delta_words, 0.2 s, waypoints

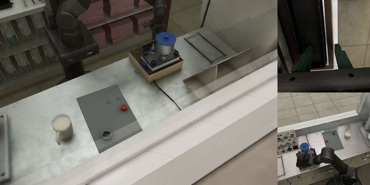R 140 1007 1171, -1 100 0, -52 0 85, 42. Base. Camera 1099, 3 80 60, 100 -3 0

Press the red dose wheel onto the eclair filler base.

R left 1 up 2 tipaway 0 open 2 B500500500
